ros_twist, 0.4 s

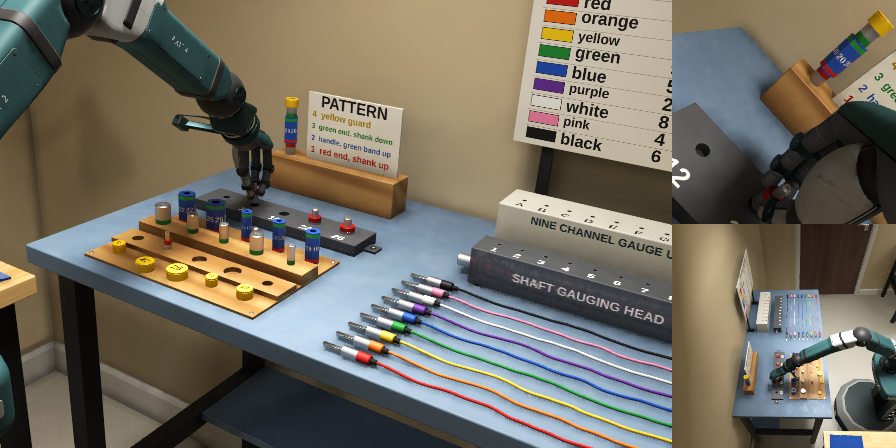R 762 106 46, 7 0 -100, 99 14 7, 6, tips 15 36 124, 24 57 125, 6 56 125. Base. Camera -227 -685 505, 79 49 -38, 55 -84 5

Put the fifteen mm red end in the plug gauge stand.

twist: {linear: {x: 0.000, y: 0.001, z: -0.019}, angular: {x: 0.01, y: 0.00, z: -0.01}}
gripper: {position: 0.000}
thumb: {thumb_x: 0.000, thumb_y: 0.000, thumb_z: 0.000}
index: {index_x: 0.000, index_y: 0.000, index_z: 0.000}
middle: {middle_x: 0.000, middle_y: 0.000, middle_z: 0.000}
cmd_vel: {linear: {x: 0.000, y: 0.000}, angular: {z: 0.000}}
